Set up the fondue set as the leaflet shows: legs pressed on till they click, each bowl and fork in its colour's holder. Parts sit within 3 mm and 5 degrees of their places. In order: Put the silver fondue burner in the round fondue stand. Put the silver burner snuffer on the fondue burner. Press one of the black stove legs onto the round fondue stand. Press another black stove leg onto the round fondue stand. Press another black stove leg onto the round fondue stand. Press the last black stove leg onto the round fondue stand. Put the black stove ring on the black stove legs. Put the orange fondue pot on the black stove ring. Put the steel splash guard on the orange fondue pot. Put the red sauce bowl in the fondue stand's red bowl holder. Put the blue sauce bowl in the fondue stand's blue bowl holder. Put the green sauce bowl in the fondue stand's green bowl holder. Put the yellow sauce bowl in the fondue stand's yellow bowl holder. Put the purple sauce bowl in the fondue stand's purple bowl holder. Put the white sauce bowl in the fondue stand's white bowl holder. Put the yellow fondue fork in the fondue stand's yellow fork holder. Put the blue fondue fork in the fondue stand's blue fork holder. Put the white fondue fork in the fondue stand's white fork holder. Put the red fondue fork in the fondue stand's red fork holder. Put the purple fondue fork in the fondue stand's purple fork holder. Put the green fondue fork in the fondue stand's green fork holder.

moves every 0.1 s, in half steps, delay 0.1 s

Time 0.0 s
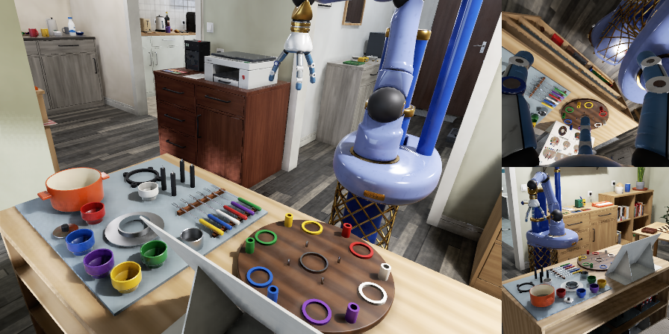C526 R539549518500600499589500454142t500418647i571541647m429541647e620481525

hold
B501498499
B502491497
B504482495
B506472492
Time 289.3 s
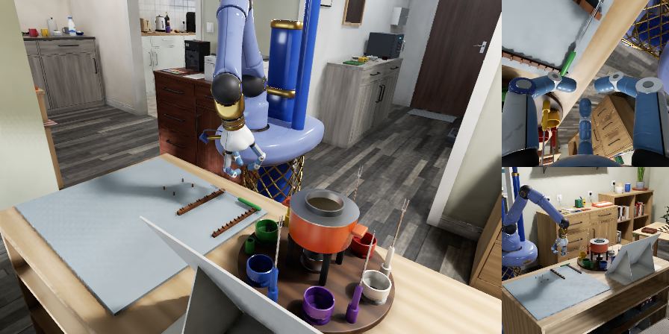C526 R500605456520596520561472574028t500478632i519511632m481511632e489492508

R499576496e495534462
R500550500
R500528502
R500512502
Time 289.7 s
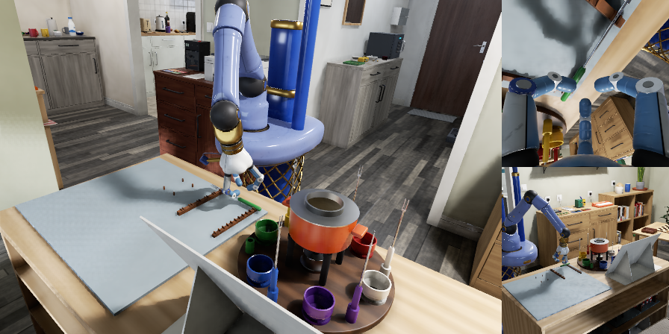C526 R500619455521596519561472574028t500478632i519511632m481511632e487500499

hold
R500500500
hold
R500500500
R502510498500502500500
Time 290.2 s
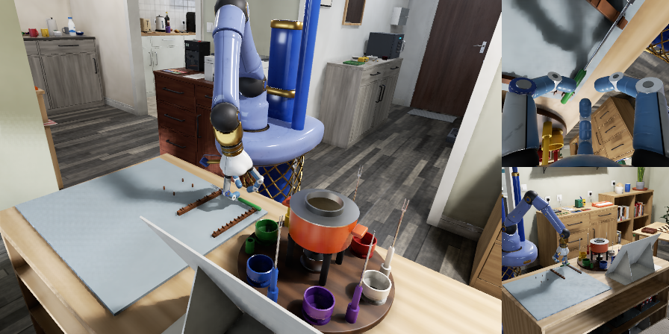C526 R500620455520596519561473574028t500478632i519511632m481511632e487501499

R503520495500504500500
R504522497
R504520501
R505520505
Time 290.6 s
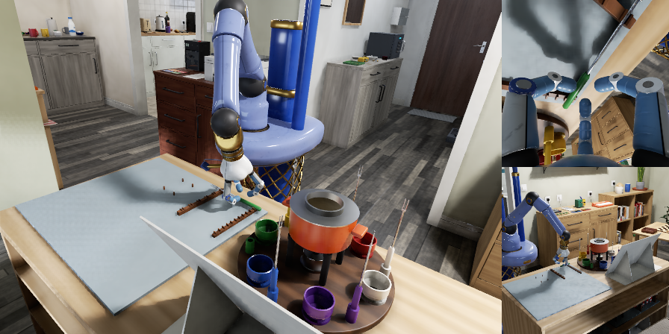C526 R500624455521596518562472573028t500478632i519511632m481511632e487503497

R505522505
R505518503
R505514503
hold
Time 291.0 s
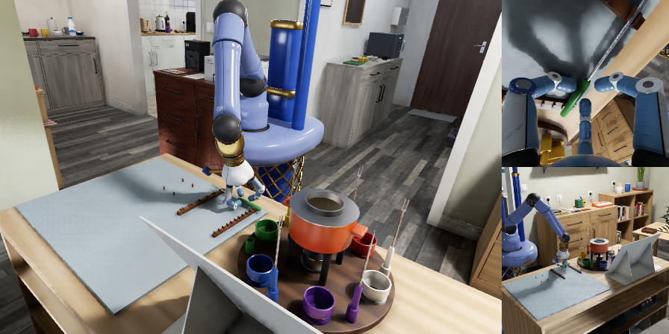C526 R501628455521596518562472573028t500478632i519511632m481511632e486505495

hold
hold
Rt500505500i496498500m504498500
hold
Ri496498500m504498500
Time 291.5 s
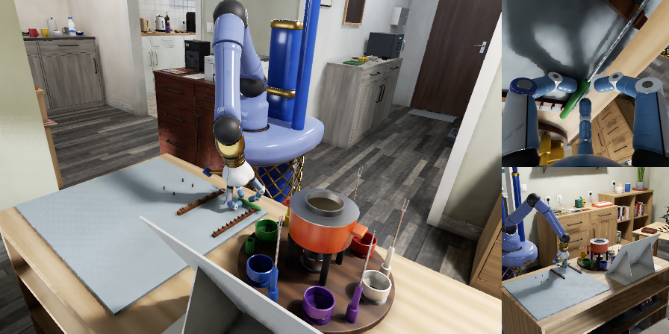C526 R502628456521596518562473573025t500480633i518510632m482510632e486505495

Rt500504500i496498500m504498500
Rt500499500i496498500m504498500
Rt500498500i496498500m504498500
Ri498499500m504497500
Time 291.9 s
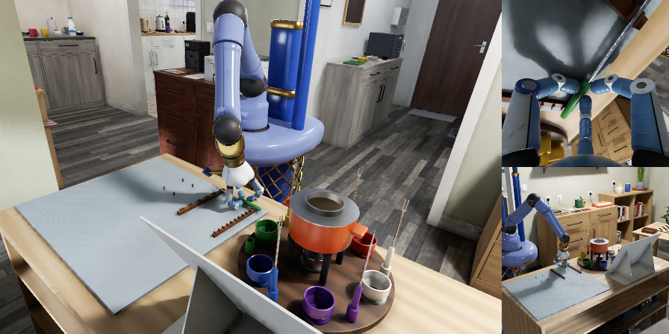C526 R502628456521596518562473573017t500482633i514508633m487508633e486505495

Ri501500500m504497500
Rm504497500
Rm504497500
Rm505497500
Rm505496499
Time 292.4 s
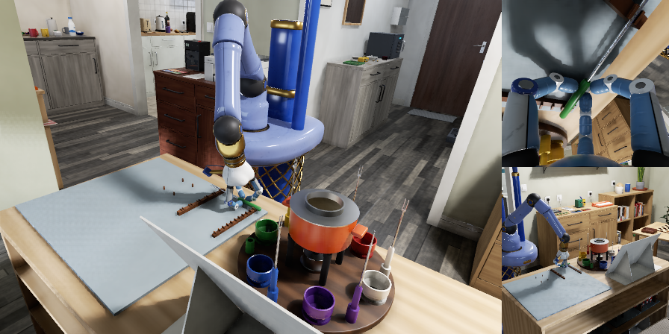C526 R502628456521596518562473573015t500480633i514508633m491506633e486505495

Rt500502499i499500499m501498498
Rt500507496i492496495m507495493
R498496498t500512493i486492490m513491487
R498490500t500514491i484491487m516489484
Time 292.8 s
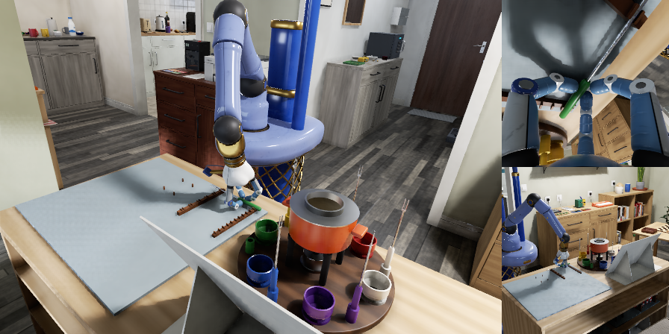C526 R502628456521596518562473573012t500481632i512507632m493506633e486505495

R500484500i488492490m513489487
R500478500t500513492i487492490m513489487
R500472500
R500466500
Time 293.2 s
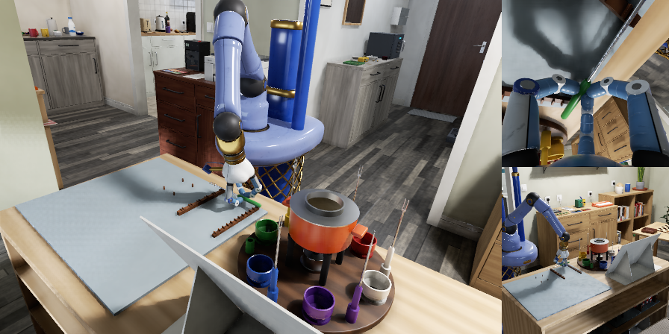C526 R502625456521596518562473573006t500483631i508506630m497505630e487503496

R500472500
hold
hold
R500500500
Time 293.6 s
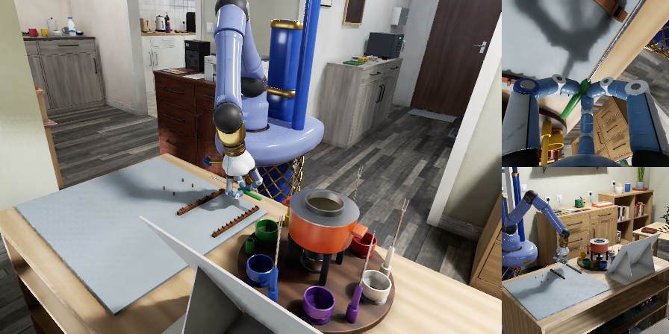C526 R502620456521596518562473573006t500483632i508506630m496505631e487500499

hold
R503490505502508498500
R507474515507520496500
R513464522511530496500
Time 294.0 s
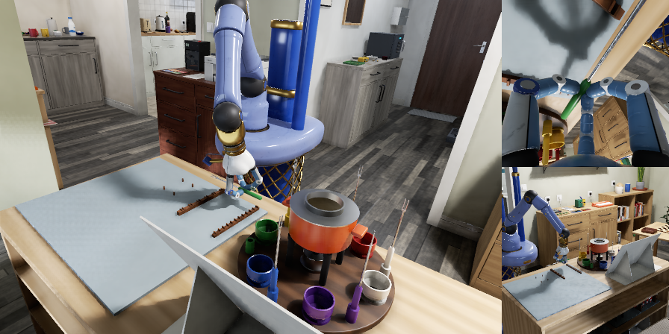C526 R502618457523595519567470568006t500483632i508506630m496505631e487499501

R515466526515534493500
R517472523517534493500
R518474519517534493500
R518478517517536493500e504490511
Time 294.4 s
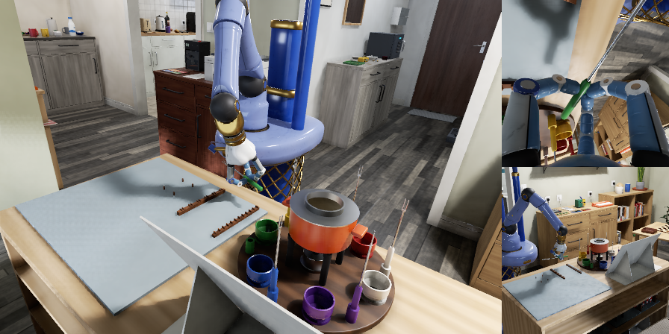C526 R506612461531593521578462550006t500483632i508506630m496505631e487496504

R518478517516536491500e504490509
R519478513516536491500e500492510
R518478509517534493500
R518478507517534493500
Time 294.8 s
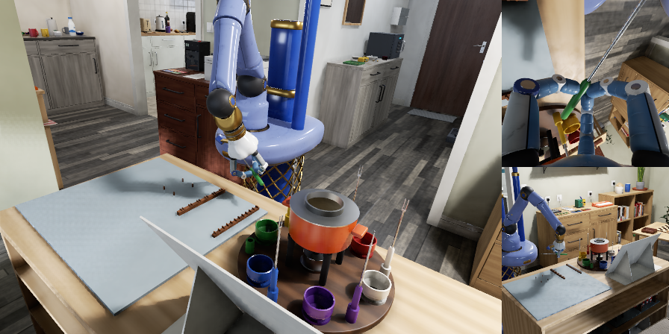C526 R510607464543587522586452520006t500483632i508506630m496505631e488494507

R517478505516534491500
R517480503518534488500
R518480498518534488500
R518480497518534490500
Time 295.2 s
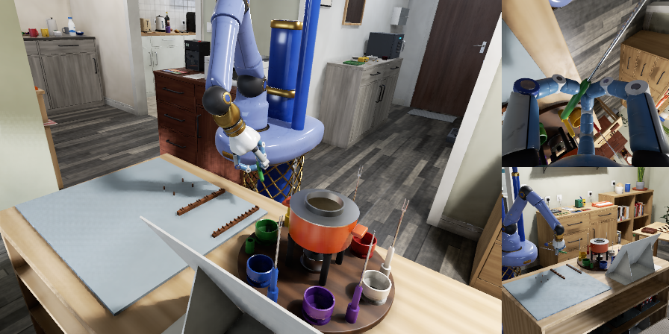C526 R514602465554581521584446493006t500483632i508506630m496505631e487493508

R515478495518534490500
R515478491518534488500
R514480487518534488500
R513480485520532486500
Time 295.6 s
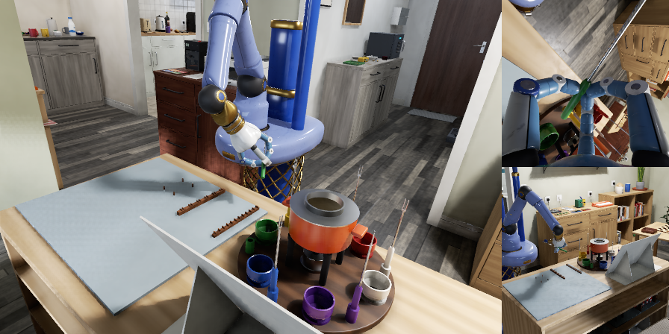C526 R518598463564575517576443469006t500483632i508506630m496505631e486493509

R513480483520532486500
R510478480520532486500
R508478478520532486500
R507480474520530486500
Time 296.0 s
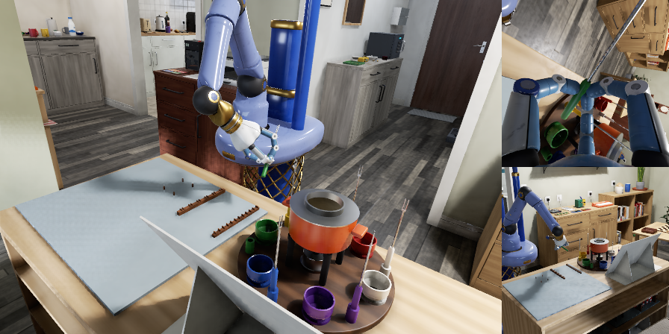C526 R520594459573567511561443445006t500483632i508506630m496505631e484494508

R506480470519530484500
R504480467519530484500
R501480465519532484500
R499482464519530482500
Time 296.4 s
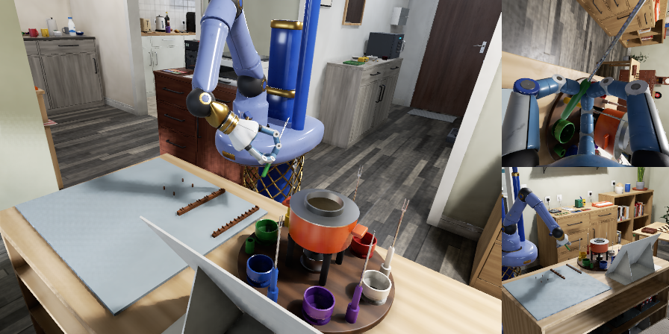C526 R522589453582558503541447426006t500483632i508506630m496505631e482496507

R497482462518530480500
R493484456520528480500
R491482453520528480500
R488486451518528480500e489518484
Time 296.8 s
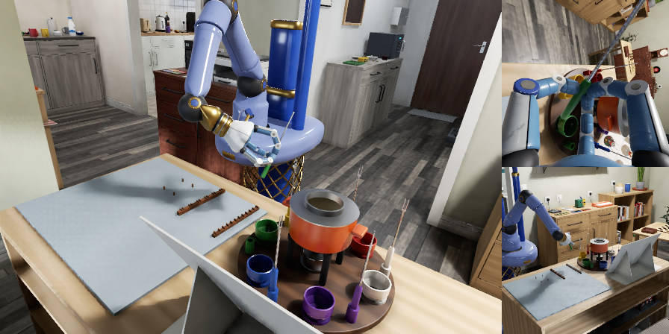C526 R521585444588546493517455413006t500483632i508506630m496505631e479499504

R484488450518528480500
R481490447518528478500
R479492443520528476500
R476496440518526476500
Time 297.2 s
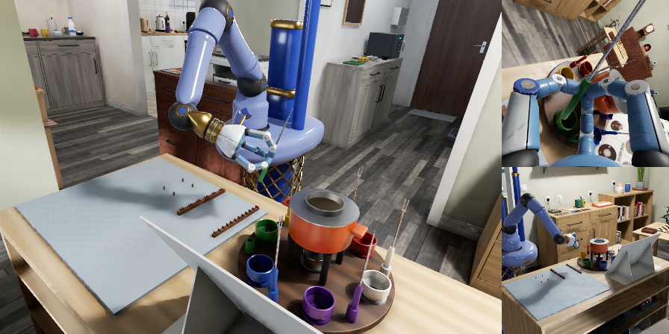C526 R518582433592534481493467406006t500483632i508506630m496505631e476503501

R473500436518526476500
R468506433517526474500
R466512429517526474500
R464524423517524472500
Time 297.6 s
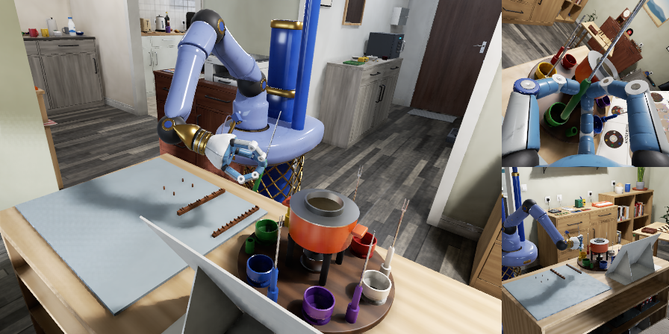C526 R512582419593521469472483406006t500483632i508506630m496505631e470512496

R466536419515524473500
R477542423512522477500
R496542438509516484500t500513493m514489486
R508536460504510489500
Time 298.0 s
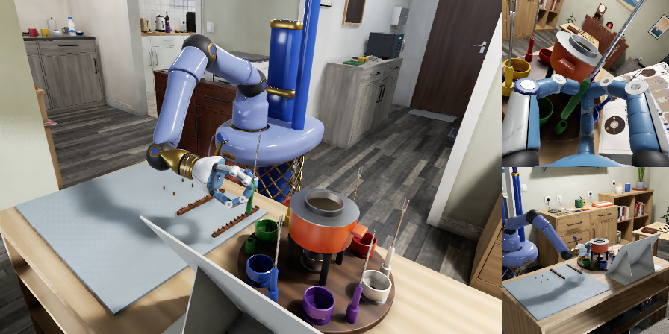C526 R506590401590509457457500410006t500484632i508506630m496505631e465531487

R506530480
R503520495
hold
hold
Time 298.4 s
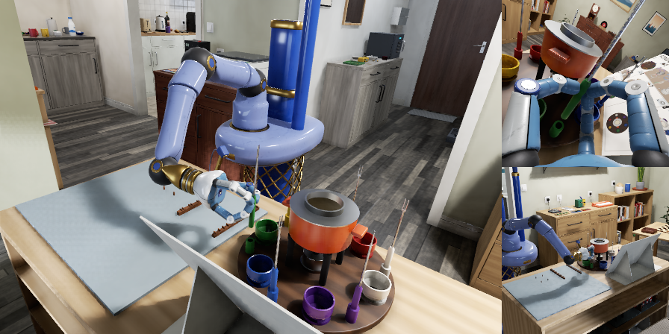C526 R507594399589506455455501411006t500484632i508506630m496505631e465536485

hold
R496518499497500496500
R493536495497500495500e497546486
R495538495497500495500e500544488
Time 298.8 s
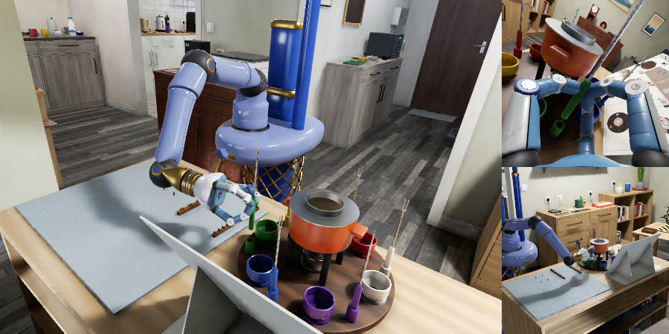C526 R507597399589505455455501411006t500484632i508506630m496505631e465538485

R500528500
R500520502
R500516500
R500514500
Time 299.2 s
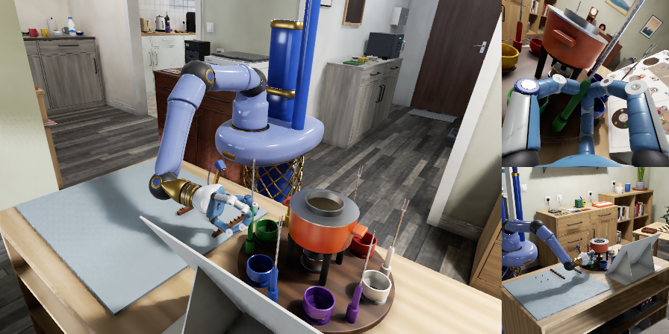C526 R506603398589503455455501411006t500484632i508506630m497505631e464545483

R500514500
hold
R500504500
hold
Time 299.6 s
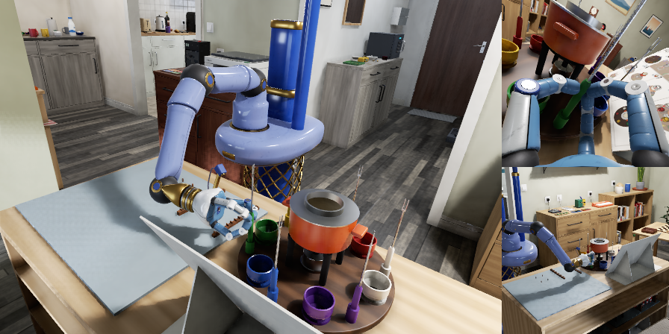C526 R506605398589503455455501411006t500484632i508506630m496505631e464547483

hold
R500510500
R500520500
R500524500
R500520500
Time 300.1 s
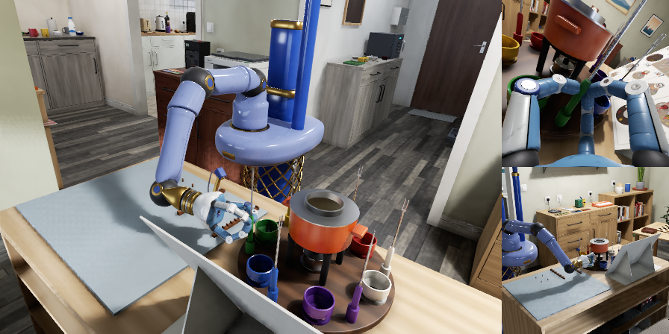C526 R506608398589503455455501411006t500484632i508506630m496505631e464549483

R500516500
R498512500
hold
hold
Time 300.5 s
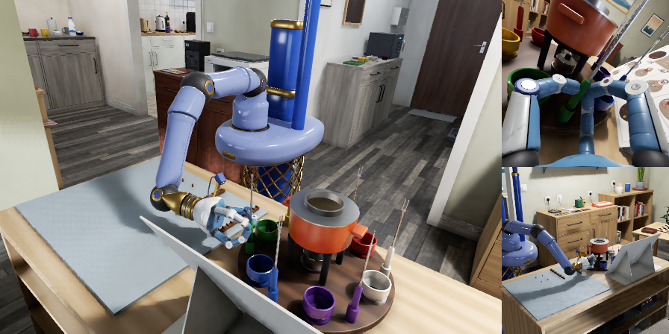C526 R506611398589503455455501411006t500484632i508506630m497505631e464552482

R500500500
hold
Rt500513492i488492489m513489487
Rt500509494i493495493m507493492
R498500500t500502498i502500499m495499498
Rt500496500i509504502m487504501
